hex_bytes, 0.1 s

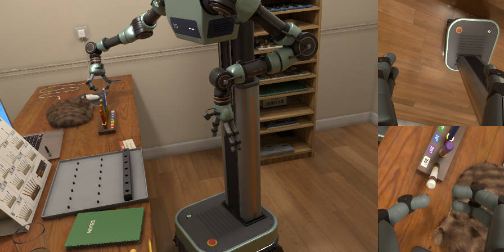R -535 551 1843, 9 87 -49, -77 -25 -59, 29, tips 0 -24 129, 12 22 131, -12 22 131. L 79 588 1190, 0 100 0, -46 0 89, 126, tips 0 75 145, 12 -74 147, -12 -74 147. Base. Camera 1429, -4 40 92, 100 9 0

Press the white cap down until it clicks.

80480C7038087D87FBB1B8007E680080081A80080081A800800800800800800800000800800800800800800800800800800800800
